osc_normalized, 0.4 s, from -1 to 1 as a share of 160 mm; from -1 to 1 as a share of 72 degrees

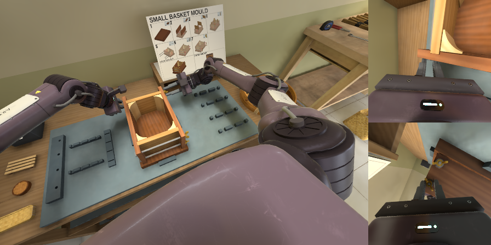R 607 -277 128, 33 91 -26, -84 16 -51, 23. L 652 -48 131, 43 -35 -83, -85 16 -50, 16. Base. Head -35 56. Camera 116 -43 637, 46 -32 -83, -57 -82 0

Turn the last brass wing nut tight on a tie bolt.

[0.000, 0.000, 0.005, -0.213, -0.590, 0.173, 0.17, 0.000, 0.000, 0.000, 0.000, 0.000, 0.000, 1.00, 0.000, 0.000, 0.000, 0.000, 0.000]
